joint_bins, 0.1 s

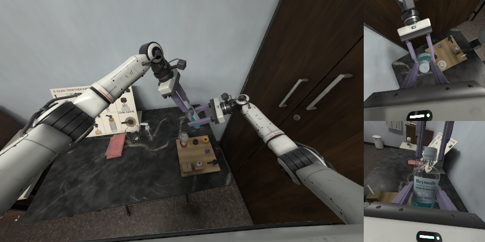R joints 44 23 -31 56 -82 75 -86, 590 -81 878, 11 89 -45, 99 -9 7, 70. L joints 75 4 -57 55 -102 86 -61, 586 -52 972, 2 -46 -89, -96 23 -14, 43. Torso joints 380. Base. Head -4 48. Camera 149 -5 1348, 67 -4 -74, -7 -100 0

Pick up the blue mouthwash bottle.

128 128 128 128 128 128 128 126 130 128 125 127 130 127 88 85 128 128 128 128 128 128
